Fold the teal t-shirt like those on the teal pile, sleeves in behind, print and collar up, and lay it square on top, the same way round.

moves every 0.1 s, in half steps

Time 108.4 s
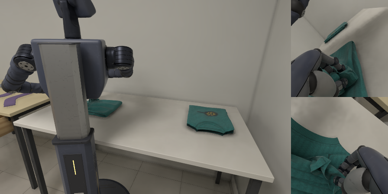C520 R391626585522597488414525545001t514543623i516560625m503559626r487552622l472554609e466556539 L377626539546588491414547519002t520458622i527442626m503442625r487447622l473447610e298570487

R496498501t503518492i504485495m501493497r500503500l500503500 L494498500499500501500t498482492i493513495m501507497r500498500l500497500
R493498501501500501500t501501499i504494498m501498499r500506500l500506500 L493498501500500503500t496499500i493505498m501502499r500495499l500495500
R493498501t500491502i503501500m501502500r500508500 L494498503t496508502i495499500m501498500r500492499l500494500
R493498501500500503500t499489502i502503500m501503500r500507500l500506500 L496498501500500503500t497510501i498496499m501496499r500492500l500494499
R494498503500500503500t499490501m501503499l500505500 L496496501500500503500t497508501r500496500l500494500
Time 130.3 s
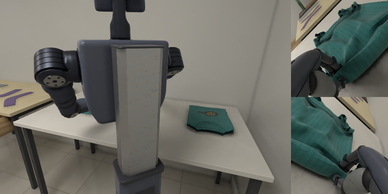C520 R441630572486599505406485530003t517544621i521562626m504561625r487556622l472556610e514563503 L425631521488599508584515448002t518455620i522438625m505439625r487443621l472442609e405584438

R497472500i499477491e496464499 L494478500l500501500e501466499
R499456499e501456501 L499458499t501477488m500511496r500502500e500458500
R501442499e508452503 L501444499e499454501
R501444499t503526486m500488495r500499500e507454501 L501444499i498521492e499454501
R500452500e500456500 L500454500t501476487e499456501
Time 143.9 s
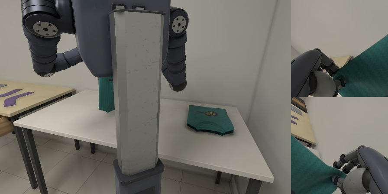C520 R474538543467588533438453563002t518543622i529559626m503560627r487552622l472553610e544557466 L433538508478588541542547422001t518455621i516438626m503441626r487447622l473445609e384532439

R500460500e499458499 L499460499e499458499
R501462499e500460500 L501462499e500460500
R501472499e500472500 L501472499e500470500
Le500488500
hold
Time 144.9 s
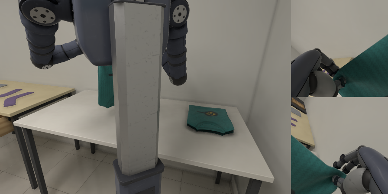C520 R474529543467588534438453563002t518543622i529559626m503560627r487552622l472553610e544549465 L433529508478588541542547422001t518455621i516438626m503441626r487447622l473445609e383524439

B475500500
R503494492 B460500500
B451500501
B446500501
L504494490501500501500 B448500501
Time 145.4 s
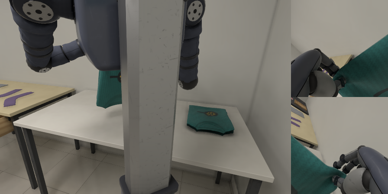C520 R484528520467588534438453563002t518543622i529559626m503560627r487552622l472553610e553549447 L443529485478588542542547422001t518455621i516438626m503441626r487447622l473445609e392524420

L499500501 B456500500
L494504511 B469500500
B484500500
B496500497
B501500489
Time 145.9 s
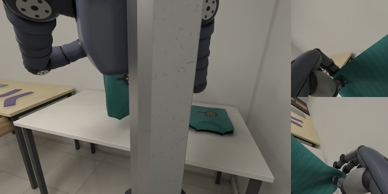C520 R489529511467588534439453563002t518543622i529559626m503560627r487552622l472553610e559549434 L448529476478588542541547422001t518455621i516438626m503441626r487447622l473445609e398524407

B501500478
B500500467
R507498496 L507496496 B500500458
B500500450
R504500499i491479491 B500500442
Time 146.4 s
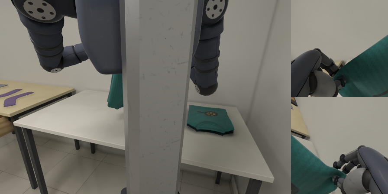C520 R511529510472588538448453571002t517543622i529559626m503560627r487552622l472553610e568549425 L466529482484588544530547417000t518455621i516438626m503441626r487447622l473445609e405523420

R501500501 B500500436
L501500501 B500500430
Ri494477490 B500500425
B500500421
R503498497 B500500420
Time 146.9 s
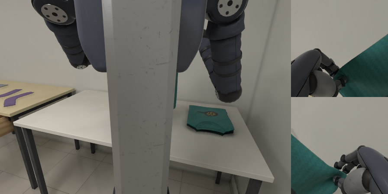C520 R551529501484588544470453583002t515543622i527559626m503560627r487552622l472553610e582549404 L500529486497588547506547412000t519454621i515438626m503441626r487448622l473445609e424524442

L500500497500502500500 B500500418
L499500499 B500500418
B500500419
B500500422
Rm502485493 B500500426
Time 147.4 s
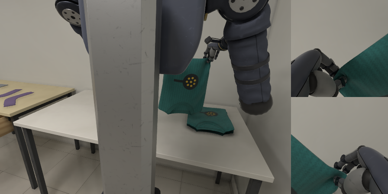C520 R590529479497588547496453588002t514543622i527559626m503561627r487552622l472553610e591549377 L537529480511588545479547414000t520454621i515438626m503442625r487448622l473445609e451524460

L499498499 B500500431
B500500437
B500500444
B500500452
R496500501 B500500461
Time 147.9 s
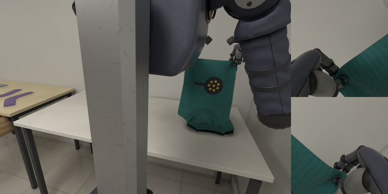C520 R613529456507588547514453587002t514543622i527558626m504561627r487552622l472553610e593549355 L562529468520588542461547421000t520454621i515438626m503442625r487448622l473445609e475523468

L496500501 B500500470
B500500480
R499498501 B500500490
R497498503 L497498503500498500500
hold
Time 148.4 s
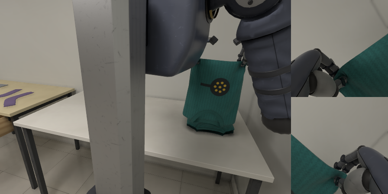C520 R618529450510588546519453586002t514543622i527558626m504561627r487552622l472553610e592549349 L567529465522588541458547422000t520454621i515438626m503442625r487448622l473445609e482524469

hold
hold
hold
hold
hold
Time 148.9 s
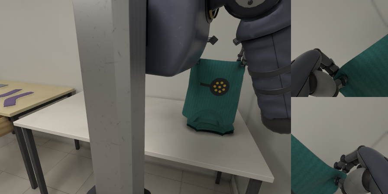C520 R618529450510588546519453586002t514543622i527558626m504561627r487552622l472553610e592549349 L567529465522588541458547422000t520454621i515438626m503442625r487448622l473445609e482523469

hold
hold
hold
hold
hold
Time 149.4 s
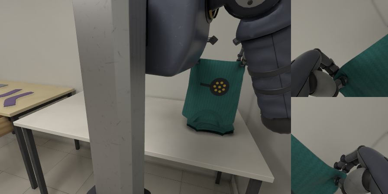C520 R618529450510588546519453586002t514543622i527558626m504561627r487552622l472553610e592549349 L566529465522588541458547422000t520454621i515438626m503442625r487448622l473445609e481523469

hold
hold
hold
hold
hold
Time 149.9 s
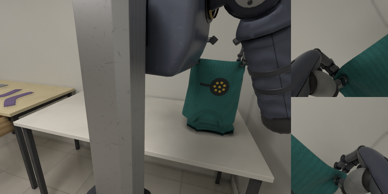C520 R618529450510588546519453586002t514543622i527558626m504561627r487552622l472553610e592549349 L566529465522588541458547422000t520454621i515438626m503442625r487448622l473445609e481523469

hold
hold
hold
R499500496 L499500496
R497500491 L497500491
R497500489 L497500489501500499500
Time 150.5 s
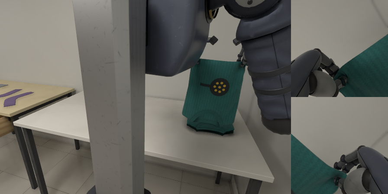C520 R617529449510588546519453586002t514543622i527558626m504561627r487552622l472553610e592549348 L566529464522588541458547422000t520454621i515438626m503442625r487448622l473445609e482524469

R499498487503500500500 L499500487
R497500486 L497500486501500499500
R497500486 L497500486501500499500
R499500484501500499500 L497500486501500499500
R499500484 L497498486501500499500
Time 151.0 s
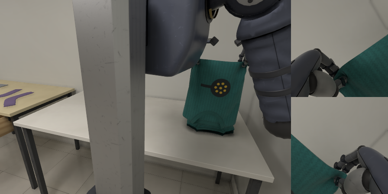C520 R617529446510587548518451585002t514543622i527558626m504561627r487552622l472553610e591550344 L566529461523587543458549423000t520454621i515438626m503442625r487448622l473445609e483525467

R497500486 L499500487
R497498489503500500500 L499500487501500499500
R497500489 L497500489
R499500490 L497500491
hold
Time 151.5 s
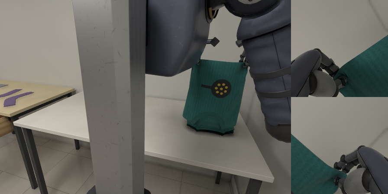C520 R616529443510587549518450585002t514543622i527558626m504561627r487552622l472553610e589550341 L565529458524587543459550424000t520454621i515438626m503442625r487448622l473445609e484526466

L500498497
hold
hold
R499500499 L499500501
R499510499e497512500 L500510500e500506503
R499526499e496528501 L499526499e501522501
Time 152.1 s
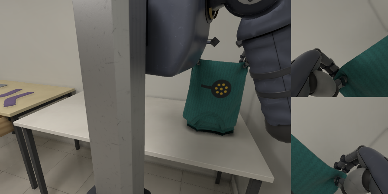C520 R616530443510587549518450585002t514543622i527558626m504561627r487552622l472553610e589551341 L566530458524587543459550424000t520454621i515438626m503442625r487448622l473445609e484526466

R500540500e497540500 L500540500e500538500
R501548501e496544496 L499548501e496546499
R500550500e497544494 L500550500e496546499
R499546499e497544497 L499544499e500544500
R499534499e503542503 L499534499e504538501
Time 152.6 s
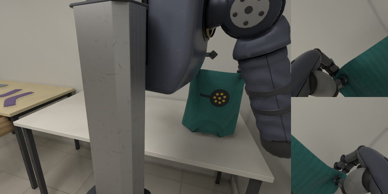C520 R616543443510587549518450585002t514543622i527558626m504561627r487552622l472553610e588562340 L566542458524587543459549424000t520454621i515438626m503442625r487448622l473445609e484537466

R500516500e507528507 L500518500e506526503
Re506512503 L500504500
L500498500501500499500
hold
hold
